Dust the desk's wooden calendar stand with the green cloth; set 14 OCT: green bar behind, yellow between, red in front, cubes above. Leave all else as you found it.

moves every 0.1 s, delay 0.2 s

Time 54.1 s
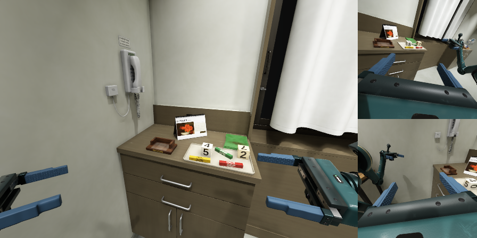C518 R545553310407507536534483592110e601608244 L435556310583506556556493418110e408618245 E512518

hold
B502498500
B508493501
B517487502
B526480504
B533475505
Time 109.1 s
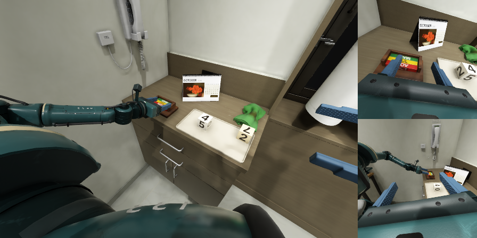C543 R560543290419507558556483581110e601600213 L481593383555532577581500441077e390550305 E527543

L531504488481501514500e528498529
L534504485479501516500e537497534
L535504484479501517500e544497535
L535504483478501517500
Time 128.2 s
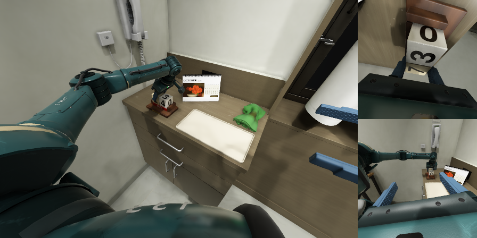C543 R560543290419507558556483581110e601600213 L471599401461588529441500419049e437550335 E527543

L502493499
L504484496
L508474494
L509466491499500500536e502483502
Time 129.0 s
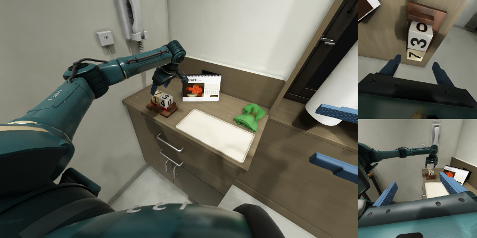C543 R560544290419507558556483581110e600600213 L474585396462588528441500419082e436544335 E527543

L489478452e472470490
L489480454e476471489
L491483463e481477490
L494488473e489484493
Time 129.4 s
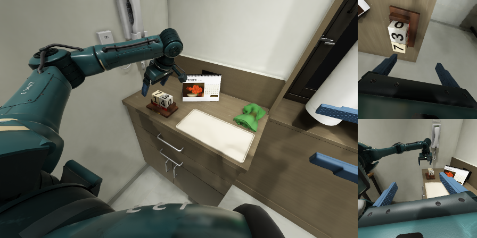C543 R560543290419506558556483581110e601600213 L471572375462588529440501420100e425534332 E527543

L497495486e494492496
L498498495
hold
L500500500
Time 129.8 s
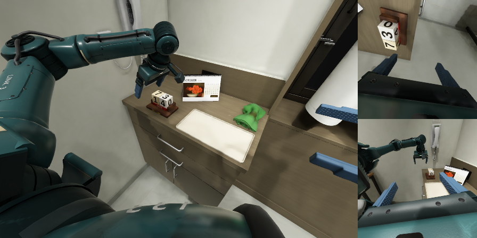C543 R560543290419506558556483581110e600600213 L469568365462588529441501419100e419527328 E527543

hold
hold
hold
hold
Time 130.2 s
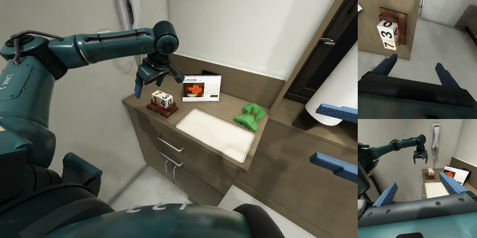C543 R560543290419507558556483581110e601600213 L469567365462588528441500419100e419527328 E527543

hold
hold
hold
hold
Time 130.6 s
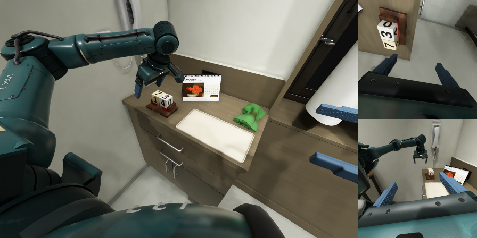C543 R560543290419507558556483581110e601600213 L469567365462588528441500419100e419527328 E527543

done
